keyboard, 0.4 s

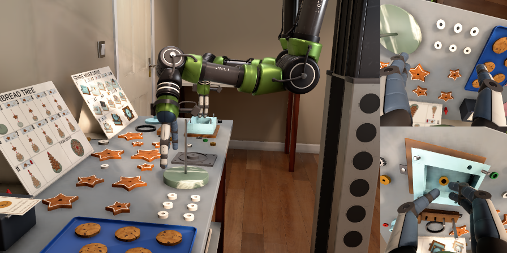R 55 369 1678, -4 100 -5, 13 -5 -99, 16, tips 0 -16 144, 12 17 146, -12 17 146. L -56 315 952, 0 100 0, -7 0 -100, 126, tips 0 75 145, 12 -74 147, -12 -74 147. Base. Camera 1302, 0 25 97, 100 -1 0

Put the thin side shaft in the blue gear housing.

R> a58 r14 s1 i1 e24 l1 z2 thumb 0 -1 1 index 0 -1 1 middle 0 -1 1
